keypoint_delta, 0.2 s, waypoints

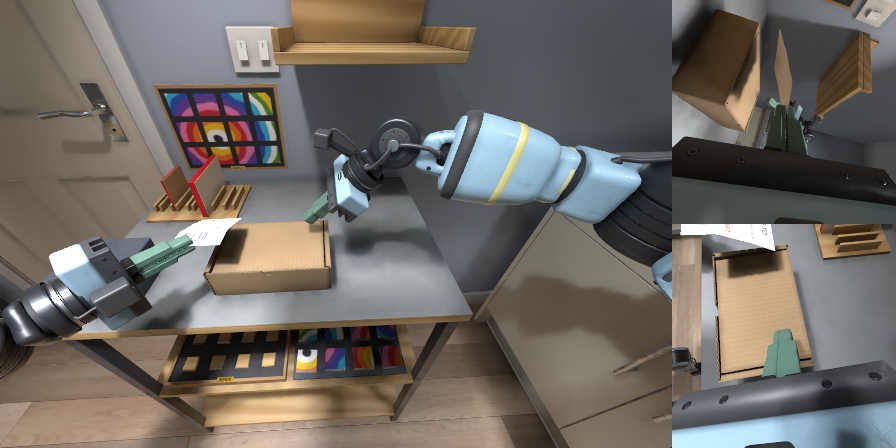R -48 287 370, -68 73 8, -6 -17 98, 0. L -234 261 264, 63 4 78, -2 -100 7, 0. Base. Camera 1194, 0 64 77, 100 0 0

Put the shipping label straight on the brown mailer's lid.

R500500500501501496500500505 L527499510501507499500498499 B500500500
